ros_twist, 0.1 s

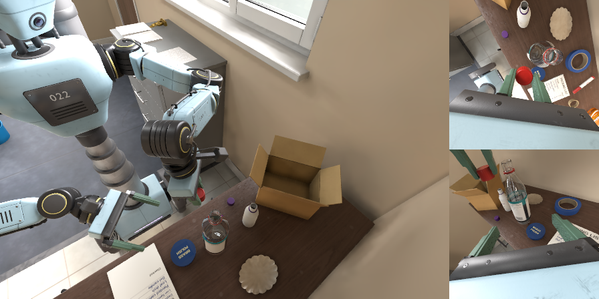R 514 54 175, 61 69 -40, 75 -66 1, 110. L 547 193 250, 11 15 -98, 78 -62 -1, 33. Camera 777 94 722, -51 39 -77, 58 82 4

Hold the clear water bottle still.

right_twist: {linear: {x: 0.127, y: 0.190, z: -0.033}, angular: {x: -0.01, y: 0.01, z: -0.11}}
right_gripper: {position: 0.110}
left_twist: {linear: {x: 0.135, y: 0.015, z: 0.175}, angular: {x: 0.00, y: 0.02, z: 0.70}}
left_gripper: {position: 0.000}
